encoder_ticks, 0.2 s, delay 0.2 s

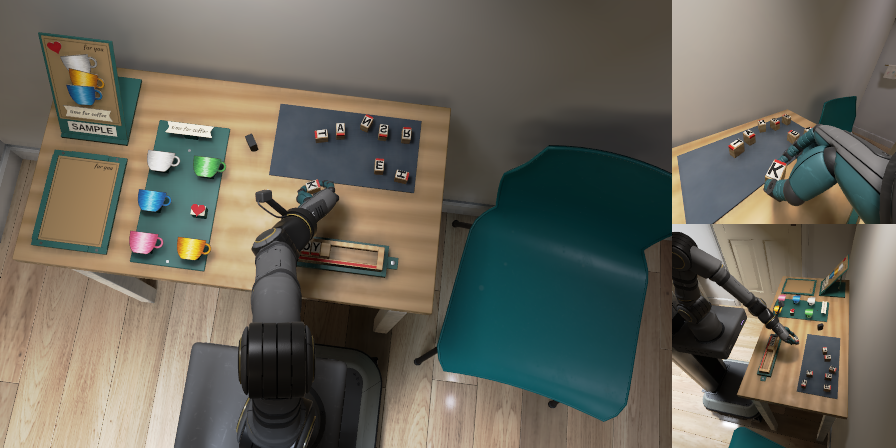R joints 13 13 23 138 59 -33 17, 492 5 880, 57 28 -77, 44 -90 0, 12, tips 13 22 104, 13 55 105, 6 38 53. Torso joints 498. Base. Camera 122 -77 2068, 25 2 -97, 13 -99 1
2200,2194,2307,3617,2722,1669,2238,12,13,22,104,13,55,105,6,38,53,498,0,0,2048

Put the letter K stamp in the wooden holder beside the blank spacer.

2125,2222,2335,3585,3039,1485,2191,0,14,34,100,15,43,101,6,38,53,498,0,0,2048
